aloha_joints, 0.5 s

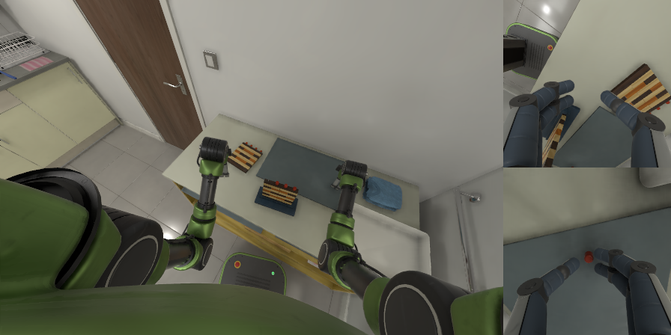R joints 11 13 89 -8 -63 -168, 604 -338 39, 0 0 -100, -93 38 0, 19, tips 0 -19 146, 12 18 147, -12 17 147. L joints -3 2 130 -11 -94 -167, 480 220 190, 0 0 -100, 97 26 0, 35, tips 0 27 145, 12 -25 146, -12 -25 147. Torso joints 712. Base. Camera 102 14 835, 53 11 -84, 21 -98 0
[-0.054, 0.036, 2.277, -0.199, -1.635, -2.907, 0.28, 0.000, 0.027, 0.145, 0.012, -0.025, 0.146, -0.012, -0.025, 0.147, 0.197, 0.227, 1.558, -0.132, -1.095, -2.933, 0.15, 0.000, -0.019, 0.146, 0.012, 0.018, 0.147, -0.012, 0.017, 0.147, 0.712, 0.000, 0.000, 0.000]

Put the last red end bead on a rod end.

[-0.054, 0.036, 2.277, -0.199, -1.635, -2.907, 0.28, 0.000, 0.027, 0.145, 0.012, -0.026, 0.146, -0.012, -0.026, 0.146, 0.197, 0.223, 1.527, -0.132, -1.058, -2.927, 0.00, 0.000, -0.009, 0.146, 0.012, 0.008, 0.147, -0.012, 0.006, 0.147, 0.713, 0.000, 0.000, 0.000]
